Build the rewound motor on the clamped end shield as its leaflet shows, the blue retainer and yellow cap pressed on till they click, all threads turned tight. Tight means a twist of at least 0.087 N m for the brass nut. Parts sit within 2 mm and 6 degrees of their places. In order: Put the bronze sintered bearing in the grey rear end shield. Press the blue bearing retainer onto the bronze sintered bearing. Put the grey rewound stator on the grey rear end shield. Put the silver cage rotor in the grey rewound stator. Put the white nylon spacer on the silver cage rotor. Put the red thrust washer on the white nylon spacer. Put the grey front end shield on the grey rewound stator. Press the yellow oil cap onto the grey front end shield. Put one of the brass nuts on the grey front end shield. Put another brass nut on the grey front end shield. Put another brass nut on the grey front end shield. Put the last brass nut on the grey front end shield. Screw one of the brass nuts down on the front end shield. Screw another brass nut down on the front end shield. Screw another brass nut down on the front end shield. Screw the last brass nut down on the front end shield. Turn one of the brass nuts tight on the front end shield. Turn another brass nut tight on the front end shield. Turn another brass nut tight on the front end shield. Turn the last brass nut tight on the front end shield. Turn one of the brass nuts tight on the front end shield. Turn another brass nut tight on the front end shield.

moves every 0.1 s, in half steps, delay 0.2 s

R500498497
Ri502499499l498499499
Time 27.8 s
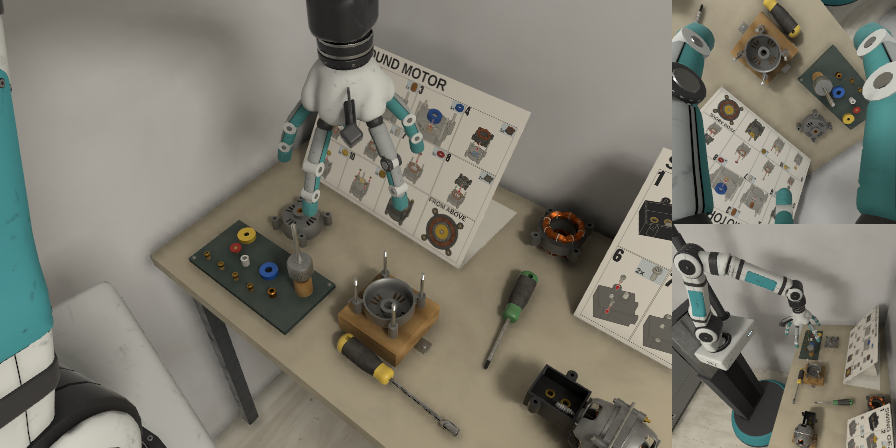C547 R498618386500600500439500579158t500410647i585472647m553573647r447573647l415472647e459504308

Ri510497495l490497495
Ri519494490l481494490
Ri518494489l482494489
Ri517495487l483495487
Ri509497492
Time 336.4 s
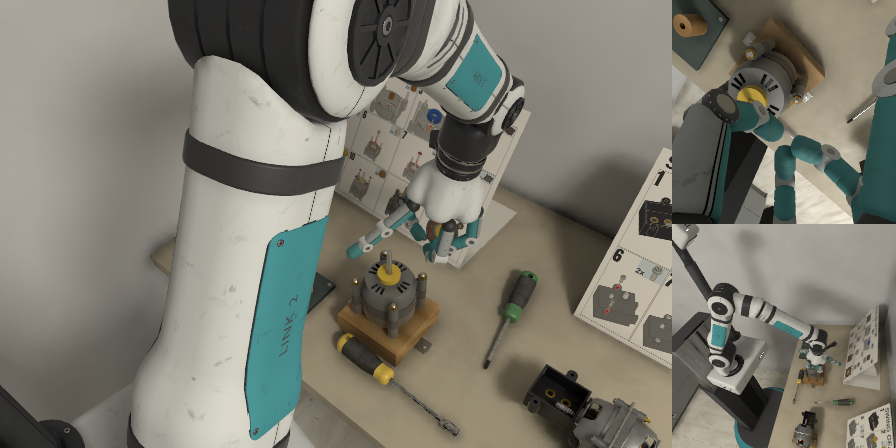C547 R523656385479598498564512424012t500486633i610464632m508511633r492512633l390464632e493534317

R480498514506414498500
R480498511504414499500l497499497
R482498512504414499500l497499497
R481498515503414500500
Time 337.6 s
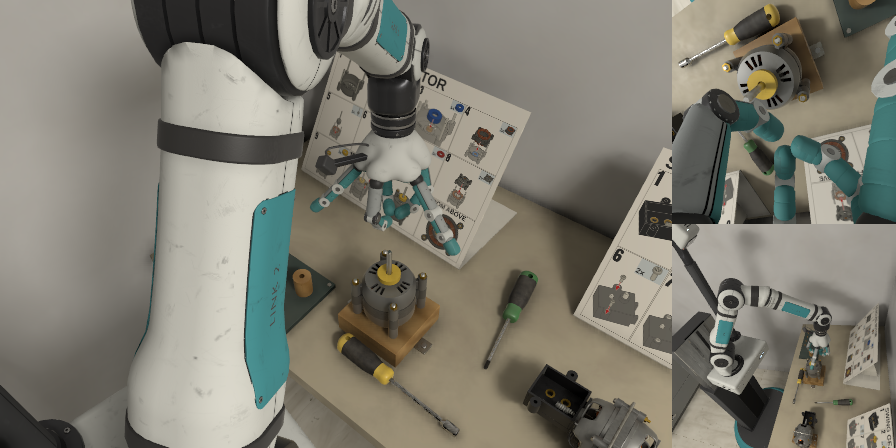C547 R511655395499598480545518587012t500486633i609465632m508511633r492512633l388464630e486537327

R499572498
R499560498
R500538497
hold
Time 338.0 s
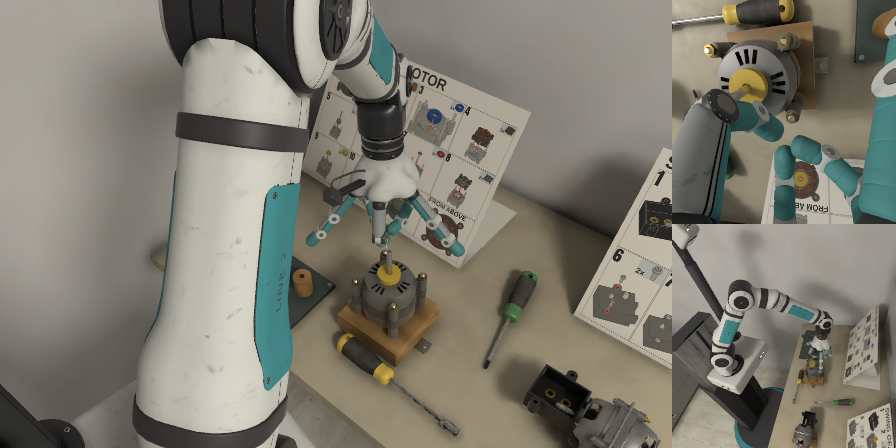C547 R510668397502597477522522595012t500486633i609465632m508511633r492512633l388464630e487542335

hold
hold
hold
R499508498
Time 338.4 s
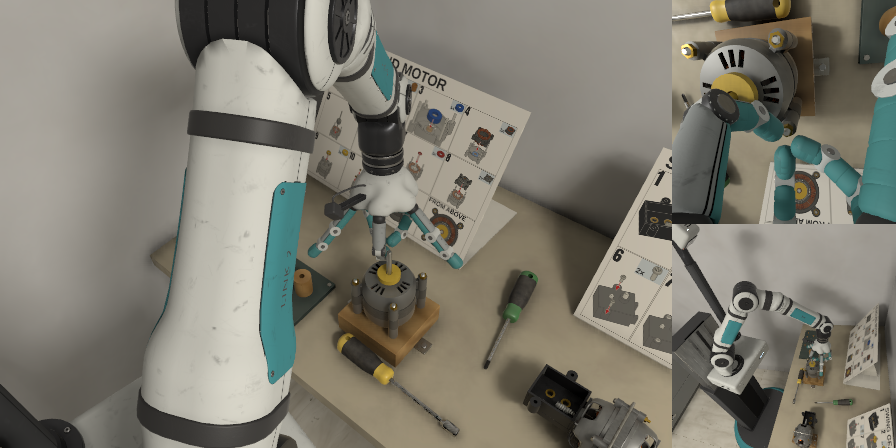C547 R510673397502597478522521595012t500486633i609465632m508511633r492512633l388464630e487544337

R499514498
R500512497
R500506497t500502499m499499500r500498500l499499499
Rt500506499m497496500r502495500
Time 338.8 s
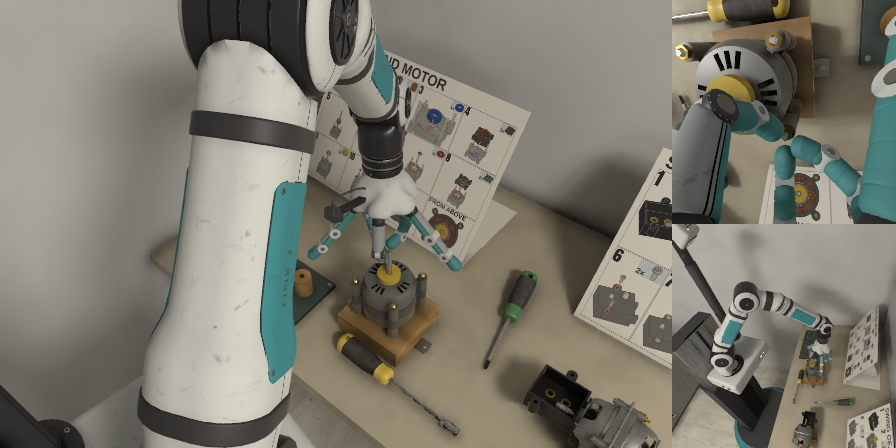C547 R510675397502597478522521595012t500486633i609465632m508511633r492512633l388464630e488545338

Rt500505500
Rt500505500m497496500r503496500l499500499
Rt500501499m499499499r501499499
Rt500508493i502499498m495494493r505494494l501501501
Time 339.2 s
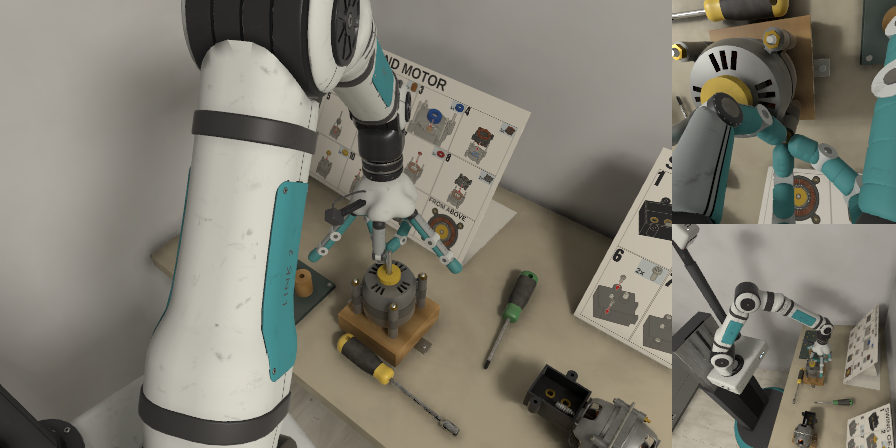C547 R510676397502597478522521595006t500489633i609465632m507509633r493509633l388463630e488545339

Rt500514486i499500501m491488487r509489487l503501503
Rt500519481i496501503m489485483r511486483l505502505
Rt500519482i495502504r511486484l506502505
Ri494502504l507502505
